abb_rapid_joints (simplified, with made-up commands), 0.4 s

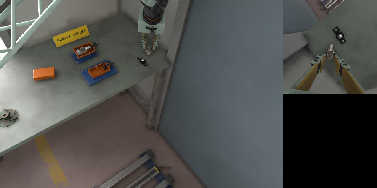R joints -20 67 69 17 29 139, 1015 412 40, 21 23 -95, -74 67 0, 38. Torso joints 224. Camera 403 -267 835, 38 44 -81, 80 -59 6
MoveAbsJ [-20.1,66.6,69.3,16.9,29.1,138.7], v10, fine, tool0;
g_MoveTo 38.0;
Set_torso [223.9];

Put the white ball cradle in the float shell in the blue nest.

MoveAbsJ [-20.1,66.7,69.2,16.8,29.2,138.7], v10, fine, tool0;
g_MoveTo 22.0;
